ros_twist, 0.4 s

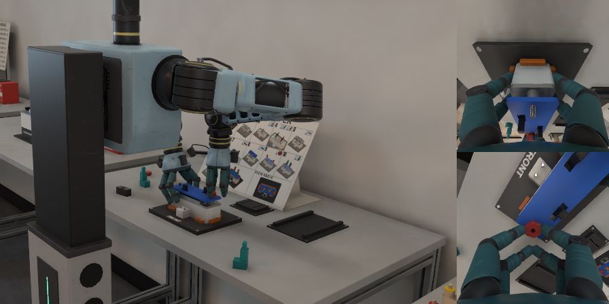R 344 -6 919, 0 0 -100, 77 64 0, 19, tips 18 -17 130, 19 18 130, -19 5 126, -19 -6 127. L 333 142 868, 0 -34 -94, 100 1 0, 52, tips 18 34 130, 19 -34 131, -19 -34 131, -19 34 131. Base. Camera -663 -1141 1422, 66 71 -25, 74 -67 4

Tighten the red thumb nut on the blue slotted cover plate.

right_twist: {linear: {x: -0.036, y: -0.002, z: 0.001}, angular: {x: 0.00, y: 0.00, z: -2.04}}
right_gripper: {position: 0.004}
right_thumb: {thumb_x: 0.002, thumb_y: 0.001, thumb_z: 0.001}
right_index: {index_x: 0.000, index_y: -0.002, index_z: -0.001}
right_middle: {middle_x: 0.000, middle_y: 0.001, middle_z: 0.007}
right_ring: {ring_x: 0.000, ring_y: -0.001, ring_z: 0.006}
left_twist: {linear: {x: 0.000, y: 0.000, z: 0.000}, angular: {x: 0.00, y: 0.00, z: 0.00}}
left_gripper: {position: 0.036}
left_thumb: {thumb_x: 0.000, thumb_y: 0.000, thumb_z: 0.000}
left_index: {index_x: 0.000, index_y: 0.000, index_z: 0.000}
left_middle: {middle_x: 0.000, middle_y: 0.000, middle_z: 0.000}
left_ring: {ring_x: 0.000, ring_y: 0.000, ring_z: 0.000}
cmd_vel: {linear: {x: 0.000, y: 0.000}, angular: {z: 0.000}}
